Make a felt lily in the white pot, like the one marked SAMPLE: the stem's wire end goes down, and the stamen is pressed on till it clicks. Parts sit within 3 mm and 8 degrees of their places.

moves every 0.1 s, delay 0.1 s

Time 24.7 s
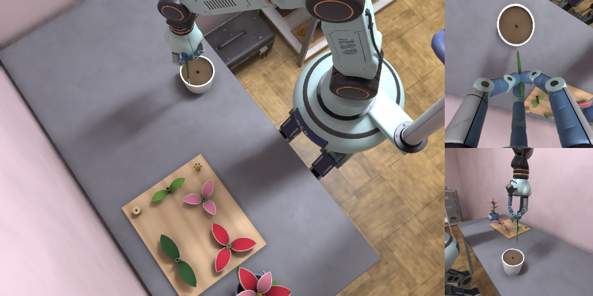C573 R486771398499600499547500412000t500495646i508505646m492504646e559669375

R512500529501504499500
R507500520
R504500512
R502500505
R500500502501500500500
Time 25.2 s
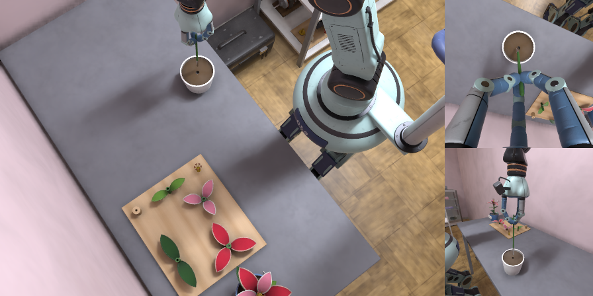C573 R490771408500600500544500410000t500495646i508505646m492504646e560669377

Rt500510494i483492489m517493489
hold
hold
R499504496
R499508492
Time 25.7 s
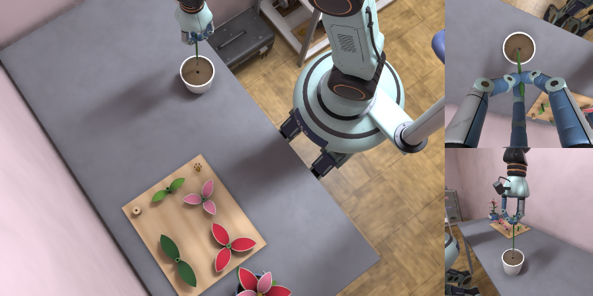C573 R489772407500600500544500410000t500495645i508505646m492504646e559669377

R499511493
R499513496
R499512498
R500509499
R500507500
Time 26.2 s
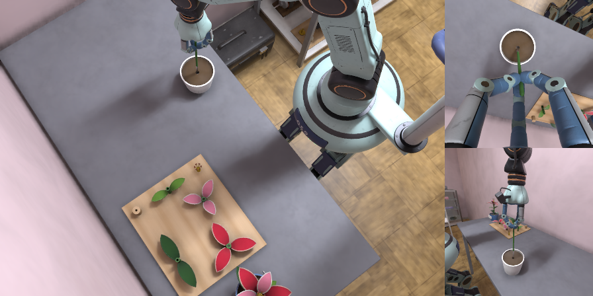C573 R489778405500600500544500410000t500495645i508505646m492504646e557670377

R500506500
R500504500
hold
hold
R499507501
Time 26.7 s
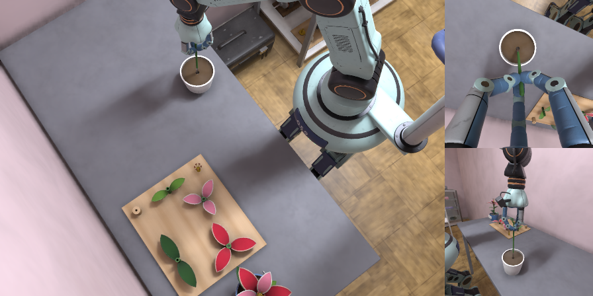C573 R489779405500600500544500410000t500495645i508505646m492504646e556670377

R498515502
R497520503
R497520504
R499515502
R500509501
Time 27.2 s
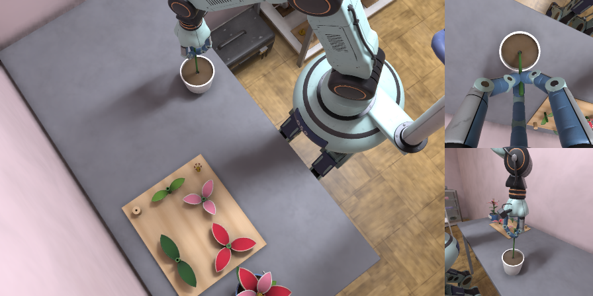C573 R488789406500600500544500410000t500495645i508505646m492504646e550673379

R500504500
Rt500509495m517494489
hold
hold
Rt500505498i491496495m509497495
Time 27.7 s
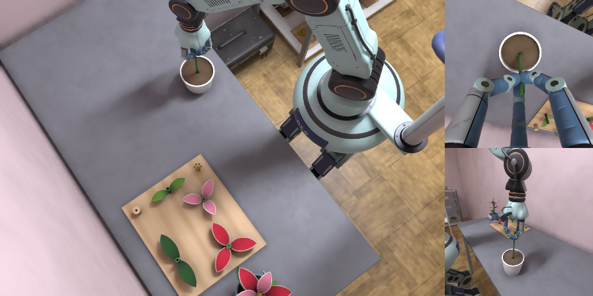C573 R488789406500600500544500410000t500494646i508505646m492505646e550673380

Rt500500499i499500500m500499500
Rt500498500i502501500m498501500
Rt500496500i503502500m497502500
Rt500488501i509505500m491505500
Rt500483501i514508500m486508500
Ri510505500m490506500
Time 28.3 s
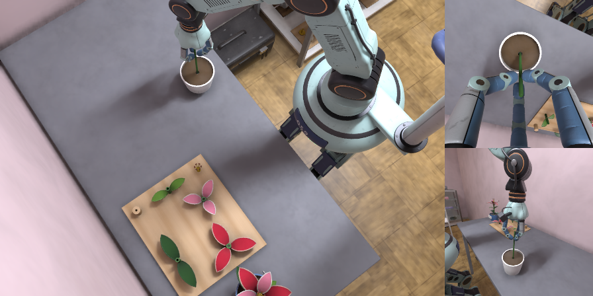C573 R488790406500600500544500410020t500483647i516509646m484509646e550673380

Rt500493500i505503500
hold
hold
hold
hold
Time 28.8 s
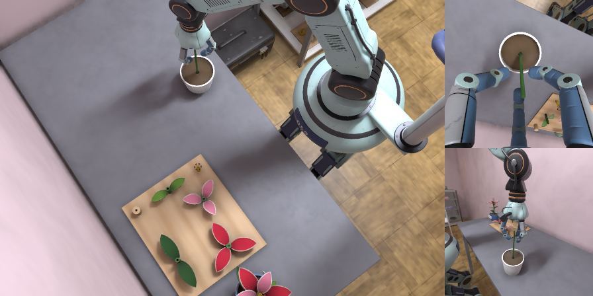C573 R488790406500600500544500410033t500476647i521512646m478512646e550673380

R500494500t500494500i504502500m496502500
R500485500
R500473500i504502500
R500464498
R500466492
